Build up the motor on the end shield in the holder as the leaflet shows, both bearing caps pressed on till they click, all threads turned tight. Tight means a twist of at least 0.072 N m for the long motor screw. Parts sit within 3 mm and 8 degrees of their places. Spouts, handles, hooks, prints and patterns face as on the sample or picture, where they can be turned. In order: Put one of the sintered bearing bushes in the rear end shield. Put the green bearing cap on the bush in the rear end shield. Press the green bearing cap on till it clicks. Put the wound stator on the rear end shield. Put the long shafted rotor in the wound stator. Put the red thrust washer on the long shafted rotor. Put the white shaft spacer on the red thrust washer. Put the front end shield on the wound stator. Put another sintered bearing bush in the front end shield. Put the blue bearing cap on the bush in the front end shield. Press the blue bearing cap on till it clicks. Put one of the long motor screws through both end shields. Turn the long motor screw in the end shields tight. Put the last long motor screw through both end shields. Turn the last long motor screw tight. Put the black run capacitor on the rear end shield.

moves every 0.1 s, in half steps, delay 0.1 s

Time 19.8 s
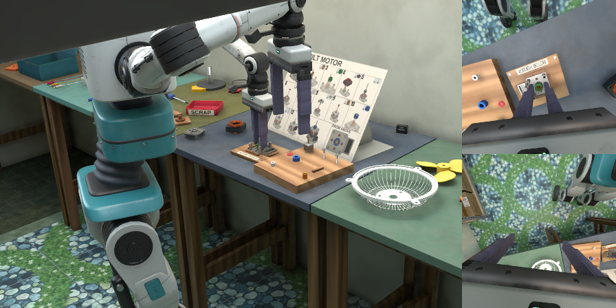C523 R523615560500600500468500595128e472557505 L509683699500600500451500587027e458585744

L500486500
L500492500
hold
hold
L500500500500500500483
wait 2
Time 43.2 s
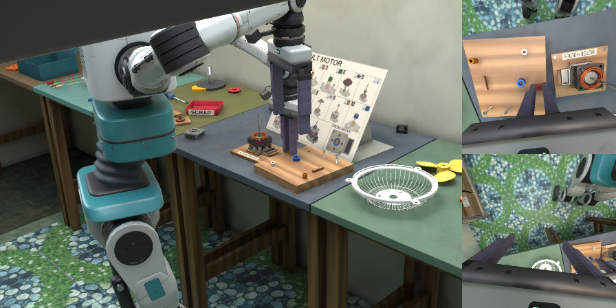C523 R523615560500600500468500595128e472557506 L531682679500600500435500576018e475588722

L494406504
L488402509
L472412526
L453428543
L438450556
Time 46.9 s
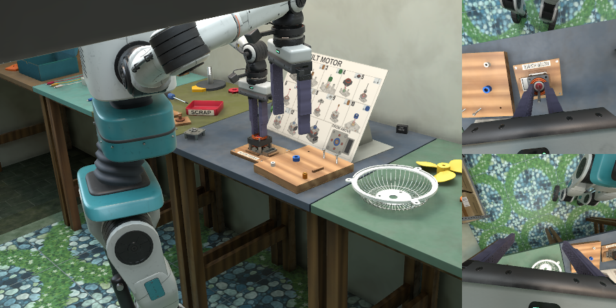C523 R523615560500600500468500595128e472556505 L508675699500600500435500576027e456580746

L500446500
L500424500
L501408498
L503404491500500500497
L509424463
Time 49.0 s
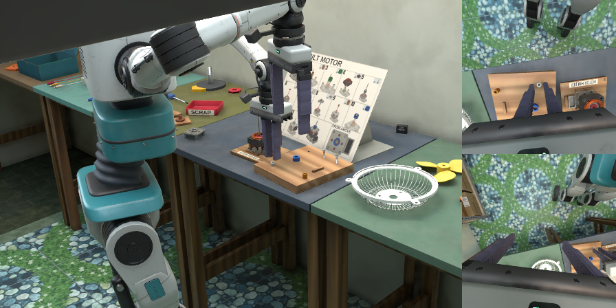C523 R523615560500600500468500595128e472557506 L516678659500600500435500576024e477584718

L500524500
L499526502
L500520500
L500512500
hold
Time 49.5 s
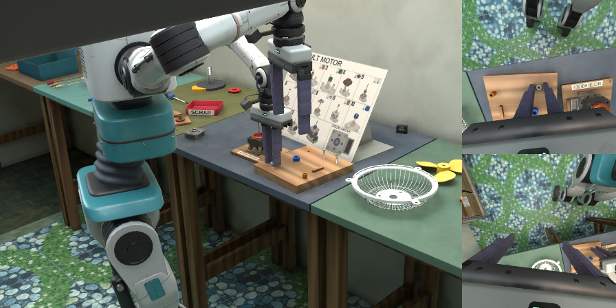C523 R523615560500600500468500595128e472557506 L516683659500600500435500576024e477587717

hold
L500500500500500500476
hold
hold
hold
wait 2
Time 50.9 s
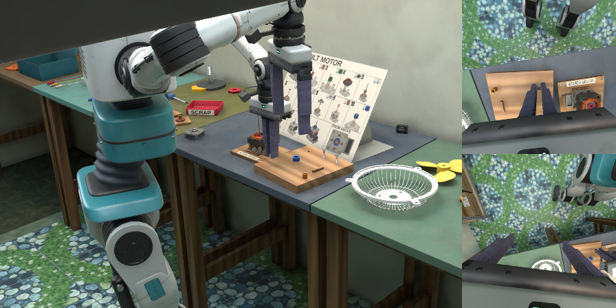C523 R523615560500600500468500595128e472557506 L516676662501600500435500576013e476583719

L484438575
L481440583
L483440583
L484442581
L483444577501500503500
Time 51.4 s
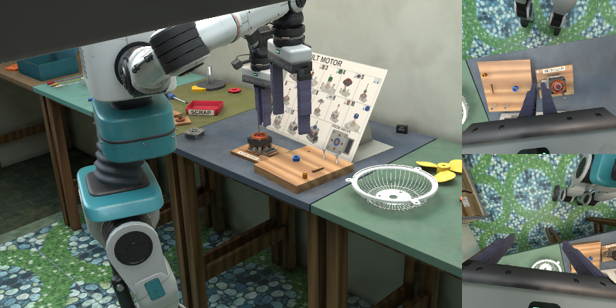C523 R523615560500600501468499595128e472557506 L512658683501600499435501576013e464572736

L487452566
L489462554
L492476535
L496486522
L499494510
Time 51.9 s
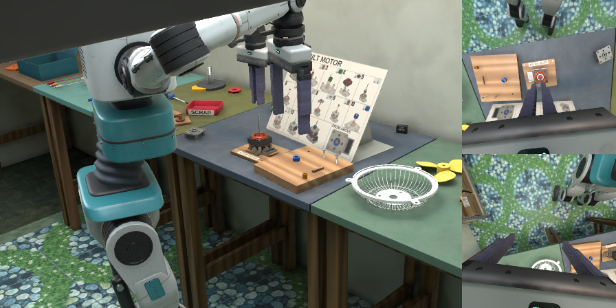C523 R523615560500600500468500595128e472557505 L508648698500600500435500576013e452568746

hold
hold
L500512500e503498497
L500526500
L500536500
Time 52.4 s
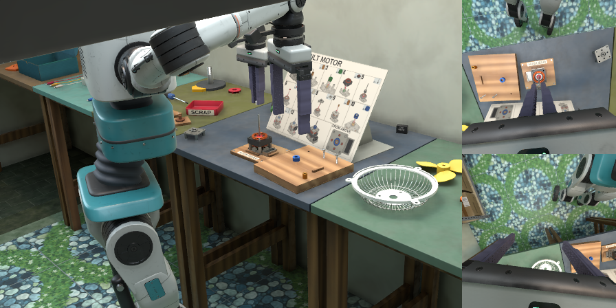C523 R523615560500600500468500595128e472557506 L508649699500600500435500576013e452568746

L500542500
L500538500
L500532500
L500544500
L500562500
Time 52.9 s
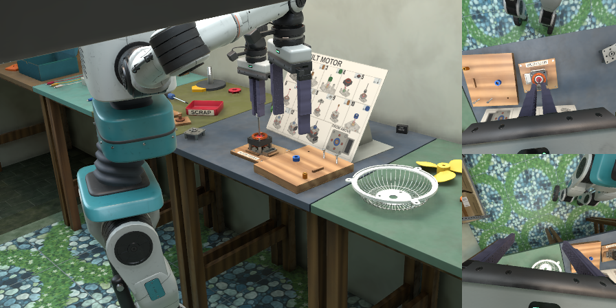C523 R523615560500600500468500595128e472557506 L508659699500600500435500576013e453572746

L500566500
L500558500
L500540500
L500522500e503506499
L500510500e500498500
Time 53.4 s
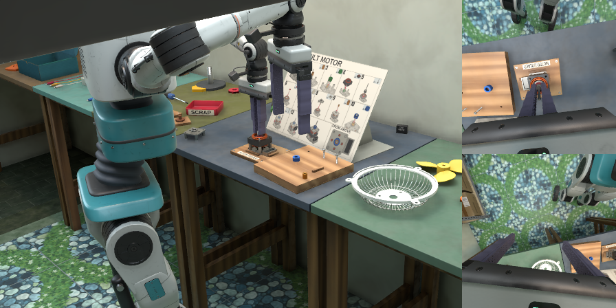C523 R523615560500600500468500595128e472557506 L508674699500600500435500576013e456580746

Le500498500
hold
hold
L500500500500500500511
hold
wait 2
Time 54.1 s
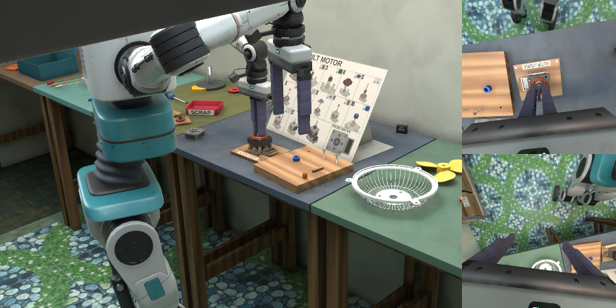C523 R523615560500600500468500595128e472557505 L508675699500600500435500576013e456580745

hold
hold
L500498500
L500486500
L500470500
L500444500500498500500
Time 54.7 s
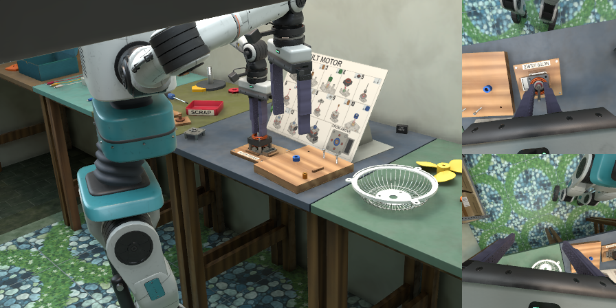C523 R523615560500600500468500595128e472557505 L508673699500600500435500576024e456579746

L500420500500496500500
L499402502500494500500
L494396504500492500540e480450503
L479402518499490502540e464452513
L460414535499490502540
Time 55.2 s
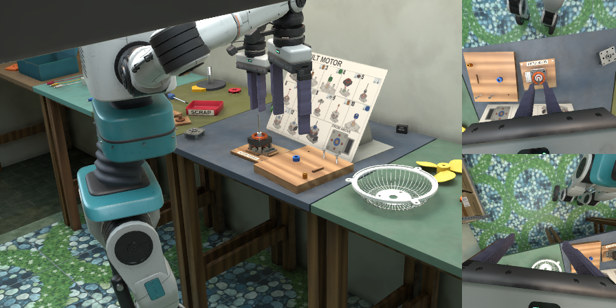C523 R523615560500600500468500595128e472557505 L508651699501600500431500573024e451569747

L440440549500492500540
L427470561500492500527
L424508564499490502500
L425540561501490503500
L431562556501492503500
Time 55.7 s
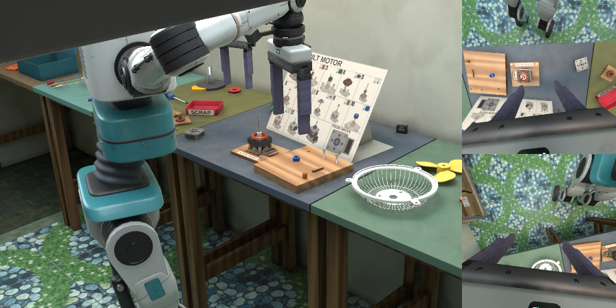C523 R523615560500600501468499595128e472557506 L491638713501600499425501566080e430567758

L436570554499492502500e424538522
L437572552499490502500
L437570552502490501500
L437572552502492501500
L437570552500492500500
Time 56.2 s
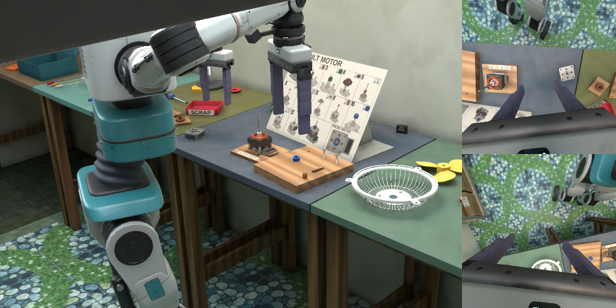C523 R523615560500600501468499595128e472557505 L473657728500600500420500559080e408578764

L437570552500490500500
L440568549502490501500
L449558543502492501500
L458546534
L472532524500496500500
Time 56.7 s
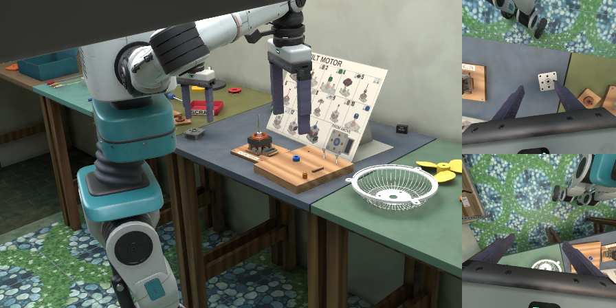C523 R523615560500600501468499595128e472557505 L457676742500600500415500552080e387587762

L484520516
L491508507
hold
hold
hold
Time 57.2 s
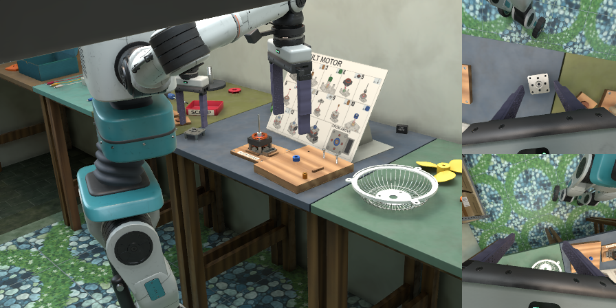C523 R523615560500600500468500595128e472557505 L452681746500600500414500551080e383588760

hold
hold
L503500499
hold
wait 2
L500508500
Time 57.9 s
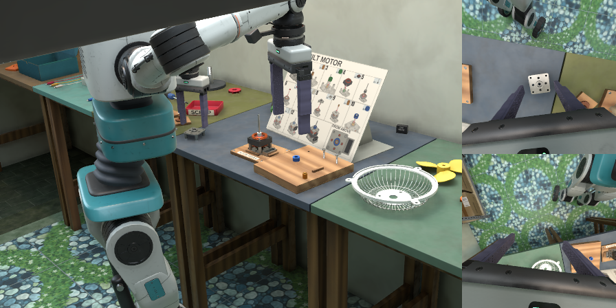C523 R523615560500600500468500595128e472557506 L452681745500600500414500551080e383588760

L500516500
L498526499
L498532499
L500526500
L500516500
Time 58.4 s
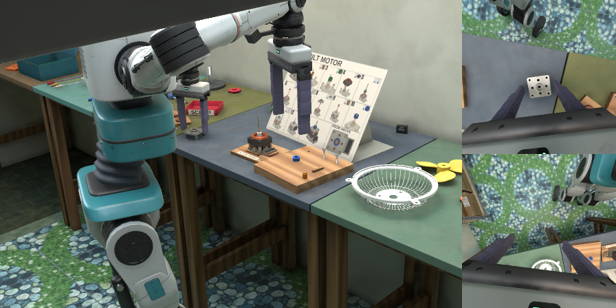C523 R523615560500600500468500595128e472557506 L452687745500600500414500551080e385588761

hold
L500502500
L500500500500500500460
L500500500500500500460
L500500500500500500460
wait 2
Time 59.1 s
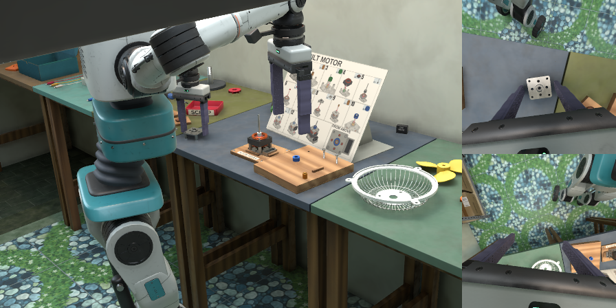C523 R523615560500600500468500595128e472557506 L452688745500600500414500551080e386588761

L500500500500500500460
L500500500500500500490
L500500500500500500490
L500500500500500500490
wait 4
L500488500
L500470500
L502444501500502500500
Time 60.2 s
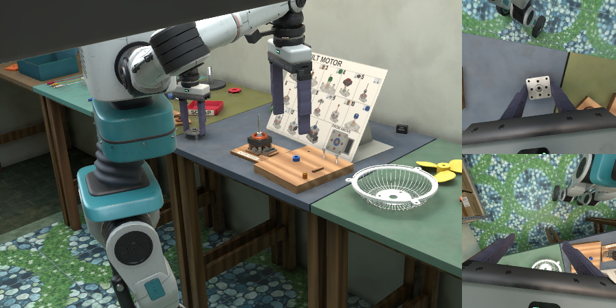C523 R523615560500600500468500595128e472557506 L452687745500600500414500551058e386588761

L506422496500504500500
L519412483500508500500
L537416468502510501500
L557434452501512503500
L571452443499512502500
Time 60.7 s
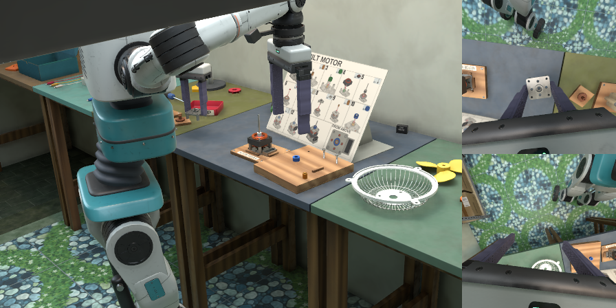C523 R523615560500600500468500595128e472557506 L457667742501600500417500556058e385587761

L578464436498512499500
L578468434498512499500
L578470434500512500500
L578470434501510498500
L578470434499510497500
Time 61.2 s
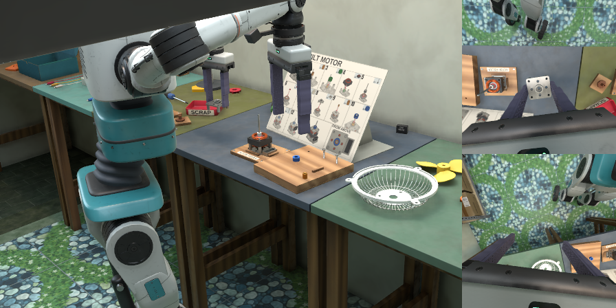C523 R523615560500600500468500595128e472557506 L477656724499600500424499565058e415579763

L578470434499512497500
L578478434498512499500e594478463
L577486438498510499500e590480456
L568490446501510498500
L554492456501508498500
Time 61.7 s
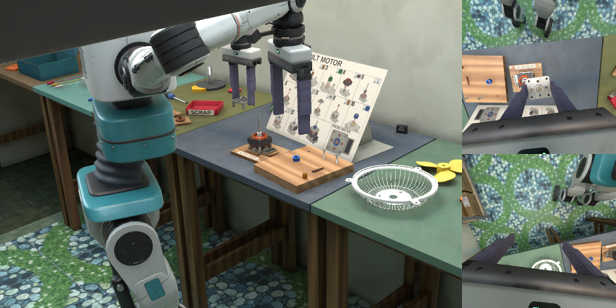C523 R523615560500600500468500595128e472557506 L499650706499600500431499572058e442574754

L536496470499504497500
L521498484499502497500
L509500493
L503500497500502500500
hold
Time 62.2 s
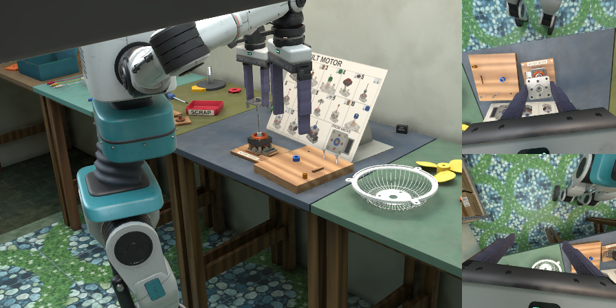C523 R523615560500600500468500595128e472557506 L508648699500600500434500575058e452573748

hold
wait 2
L499498502
L497498501
L497500501
hold
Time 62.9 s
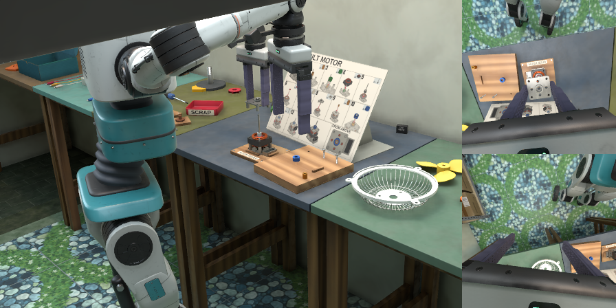C523 R523615560500600500468500595128e472557506 L508648699500600500435500576058e452573748

hold
hold
L500510500
L501522498
L501536498
L500544500
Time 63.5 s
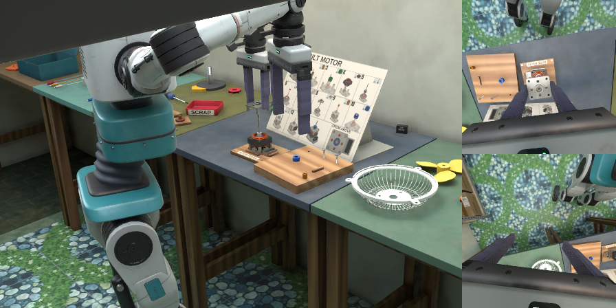C523 R523615560500600500468500595128e472557506 L508652699500600500435500576058e452574748

L500536500
L500526500
L500530500
L500540500
L500546500
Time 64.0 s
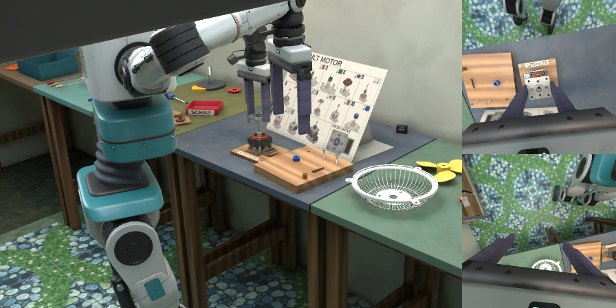C523 R523615560500600500468500595128e472557506 L508662699500600500435500576058e453579748

L500546500
L500538500
L500526500e506506496
L500516500
L500512500
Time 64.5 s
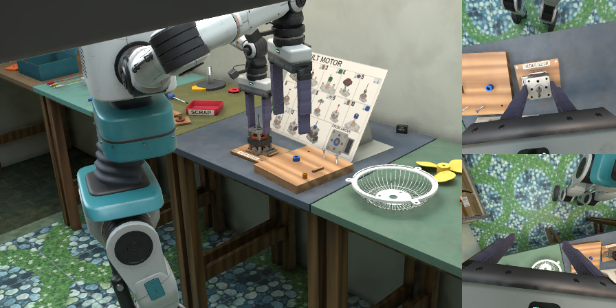C523 R523615560500600500468500595128e472557505 L508672699500600500435500576058e454584747

L500508500
hold
hold
hold
L498502499500500500512
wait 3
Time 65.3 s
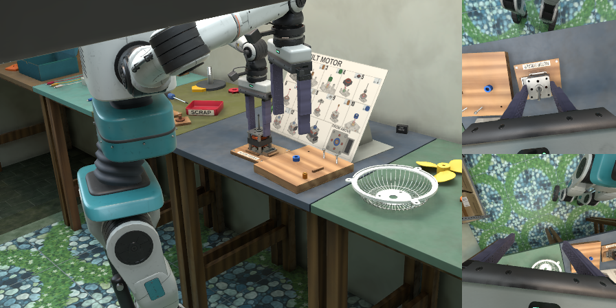C523 R523615560500600500468500595128e472556505 L508674699500600500435500576061e455584747

L500498500
L500488500
L502474501
L502452501
L500434500
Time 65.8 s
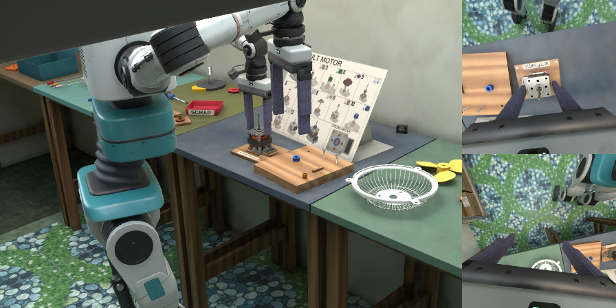C523 R523615560500600500468500595128e472556505 L508671699500600500435500576070e454583747

L500432500
L500442500
L500458500
L500474500
hold
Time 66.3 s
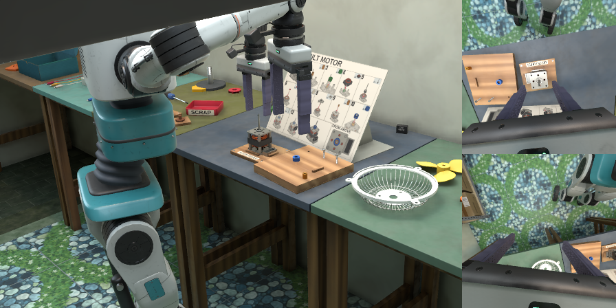C523 R523615560500600500468500595128e472556505 L508655699500600500435500576070e452576748

L500498500
hold
hold
B502500495
B507500481
B512500464
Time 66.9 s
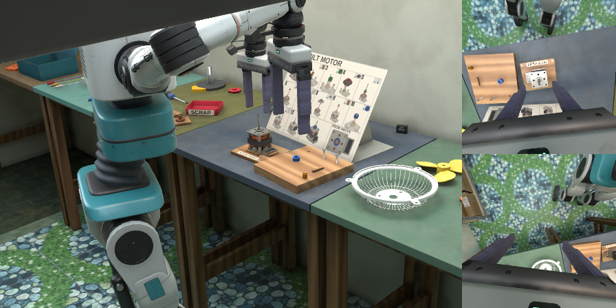C523 R523615560500600500468500595128e472556505 L509654698500600500435500576070e453576748

B516499454
R501502498 B515499455
R499500497 L501500498 B511500468
hold
R499498504 L497500503
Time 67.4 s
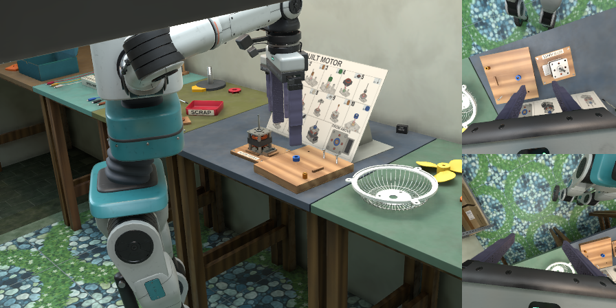C523 R519615546500600501482499598128e461557500 L526654685500600500447500585070e478576743

hold
hold
hold
L504506489500500500460
L507512475500500500460
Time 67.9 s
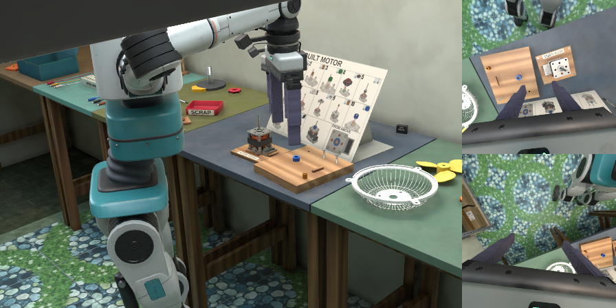C523 R519615547500600500482500598128e461556500 L525654686500600500447500585070e477576743

L510522453500500500460
L516530431
L521538416
L523542411500500500468
L522544408
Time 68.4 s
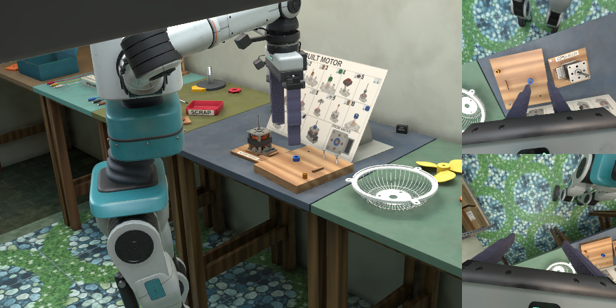C523 R519615547500600500482500598128e461556500 L529661671499600500447500585034e487580731

L523542406499500497500
L522542408
L523540413
L520534424
L515528440
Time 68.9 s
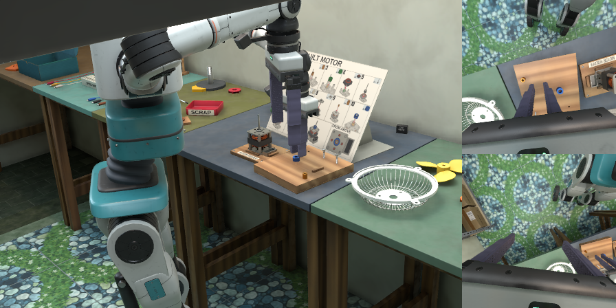C523 R519615547500600500482500598128e461556500 L535673645499600500447499585024e498588708

L510518459
L506510477
L503504491
L501502496
hold
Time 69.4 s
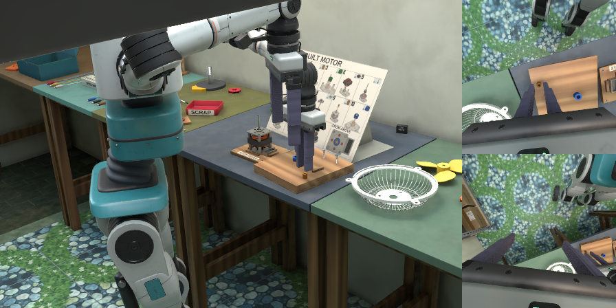C523 R519615547500600500482500598128e461556500 L537677635500600500447500585024e499592697

hold
L499510502
L499522502
L500526500
L500522500
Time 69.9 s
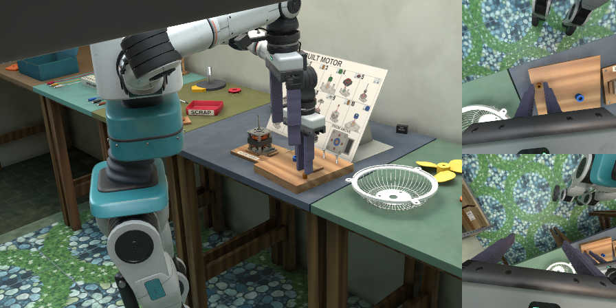C523 R519615547500600500482500598128e461556500 L538680635500600500447500585024e499593697

L500514500
hold
hold
L500498500500500500476
hold
hold
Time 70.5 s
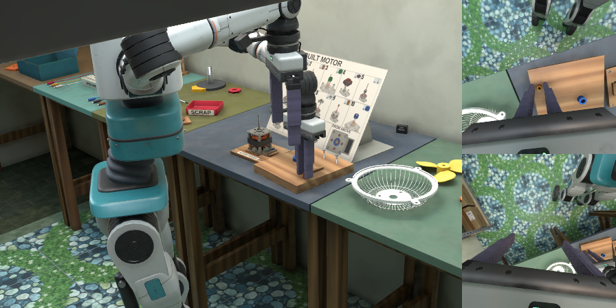C523 R519615547500600500482500598128e461556500 L538683635500600500447500585024e499595697

hold
hold
hold
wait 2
L499488502
L498472506
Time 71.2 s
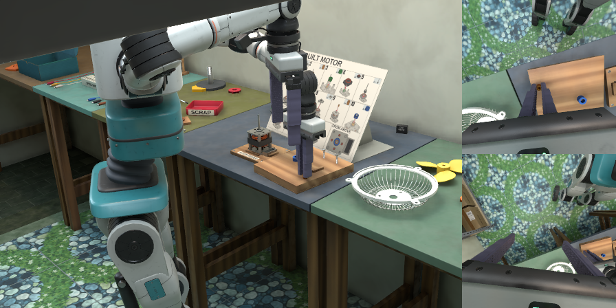C523 R519615547500600500482500598128e461556500 L537682635500600500447500585013e499595697

L491450520e501462526
L482436538
L472438562
L463448580
L458458589
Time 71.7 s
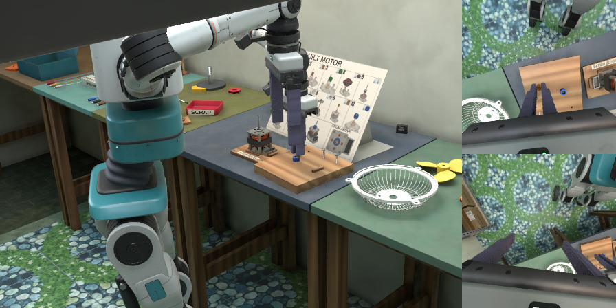C523 R519615547500600500482500598128e461557500 L533668646501600500447501585013e498585708

L457462591
L456464593
L456464593
L456464593
L458464593e435480575
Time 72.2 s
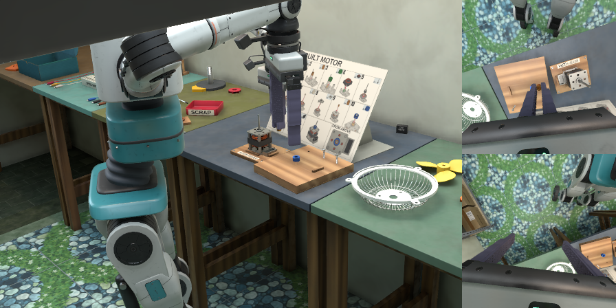C523 R519615547500600501482499598128e461557500 L521657671501600499447501585013e485578734

L459464592e432480567
L460468588e427488563
L464472576e434494549
L472476562
L481484542
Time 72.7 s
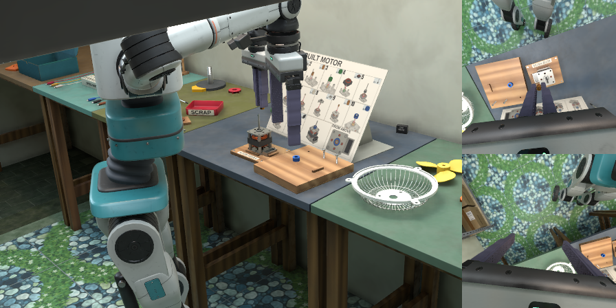C523 R519615547500600501482499598128e461557500 L510648694501600499447501585013e465574753

L489490524
L496496511
hold
L500500500
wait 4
L501500498
hold
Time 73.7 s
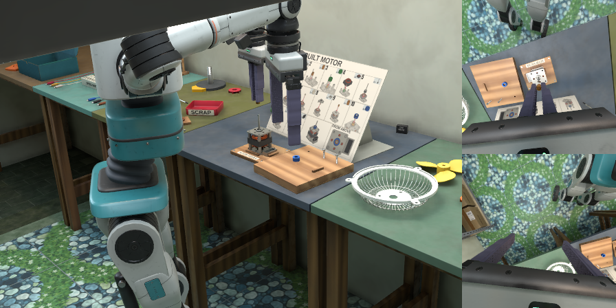C523 R519615547500600500482500598128e461556500 L508646699500600500447500585013e459574756

hold
hold
L498512499
L499526497
L501536498
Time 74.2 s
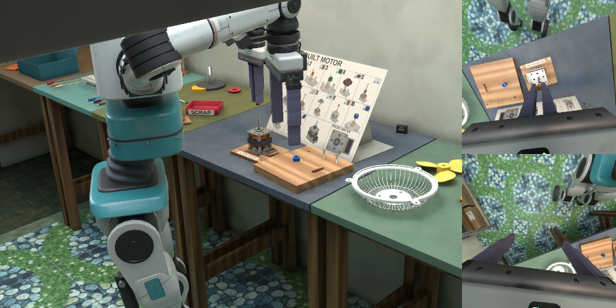C523 R519615547500600500482500598128e461556500 L508648699500600500447500585013e459574756

L501538498
L500534500
L498530499
L500538500
L500550500
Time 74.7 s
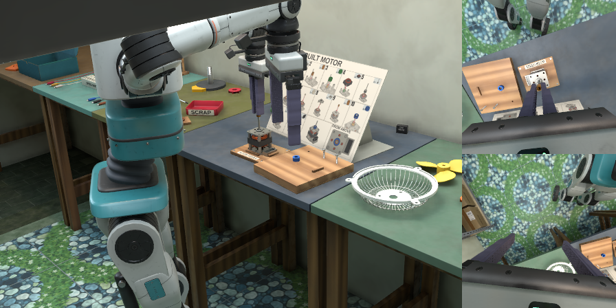C523 R519615547500600500482500598128e461556500 L508658698500600500447500585013e461578756

L500548500
L500538500e508506494
L500526500e506506496
L500516500e503508497
L498510499
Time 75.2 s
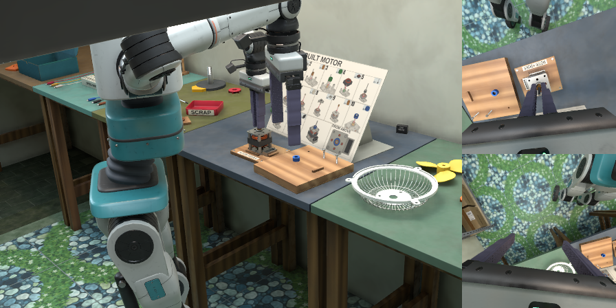C523 R519615547500600500482500598128e461557500 L508669699500600500447500585013e462582755

hold
hold
hold
L500500500500500500511
hold
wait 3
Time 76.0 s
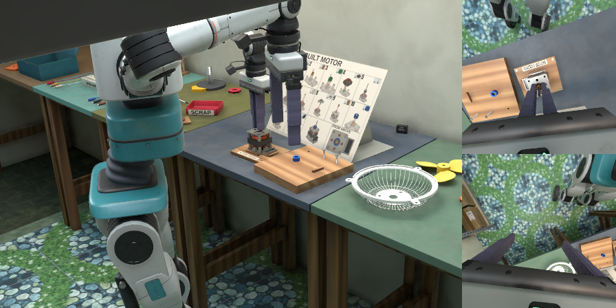C523 R519615547500600500482500598128e461557500 L508669699500600500447500585023e462583755

hold
L500494500
L500480500
L500456500
L500430500
L510418489500500500508
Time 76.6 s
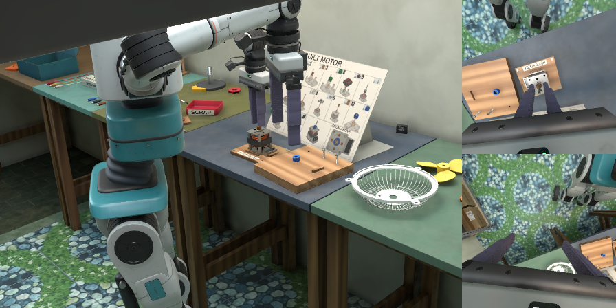C523 R519615547500600500482500598128e461557500 L508664698500600500447500585024e461581756

L527422467
L541458449e558472457
L551514440
L554556437
L552574438
